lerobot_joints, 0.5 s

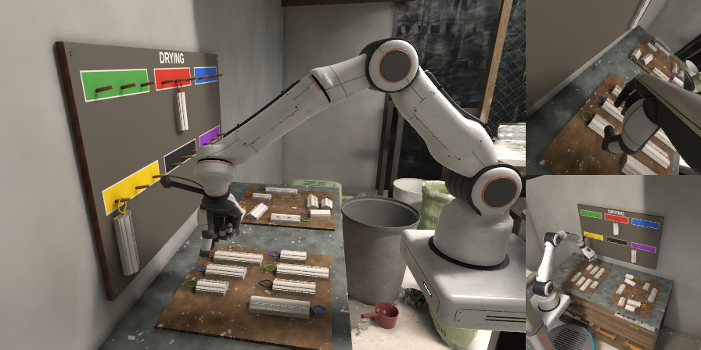R joints -6 38 87 -49 65 97, 717 -13 897, 10 21 -97, 5 -98 -21, 32, tips 22 29 160, 22 104 162, 9 62 105, -14 57 94, -30 56 85. Torso joints 534. Base. Camera 490 741 1382, 9 -94 -32, -100 -9 -1
{"j1.pos": -5.9, "j2.pos": 37.5, "j3.pos": 87.5, "j4.pos": -49.1, "j5.pos": 64.6, "j6.pos": 96.7, "grip.pos": 24, "thumb_x.pos": 22.0, "thumb_y.pos": 29.0, "thumb_z.pos": 160.0, "index_x.pos": 22.1, "index_y.pos": 103.9, "index_z.pos": 161.7, "middle_x.pos": 9.1, "middle_y.pos": 61.6, "middle_z.pos": 105.1, "ring_x.pos": -13.7, "ring_y.pos": 56.9, "ring_z.pos": 93.7, "little_x.pos": -30.0, "little_y.pos": 55.5, "little_z.pos": 84.7, "t1.pos": 534.0, "forward.pos": 0.0, "left.pos": 0.0, "turn_left.pos": 0.0}

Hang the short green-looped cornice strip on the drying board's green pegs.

{"j1.pos": -11.8, "j2.pos": 51.9, "j3.pos": 73.2, "j4.pos": -61.8, "j5.pos": 85.4, "j6.pos": 99.9, "grip.pos": 24, "thumb_x.pos": 21.9, "thumb_y.pos": 28.9, "thumb_z.pos": 160.0, "index_x.pos": 21.9, "index_y.pos": 103.8, "index_z.pos": 161.8, "middle_x.pos": 9.1, "middle_y.pos": 61.4, "middle_z.pos": 104.4, "ring_x.pos": -13.7, "ring_y.pos": 56.7, "ring_z.pos": 93.6, "little_x.pos": -29.7, "little_y.pos": 55.6, "little_z.pos": 84.8, "t1.pos": 534.1, "forward.pos": 0.0, "left.pos": 0.0, "turn_left.pos": 0.0}
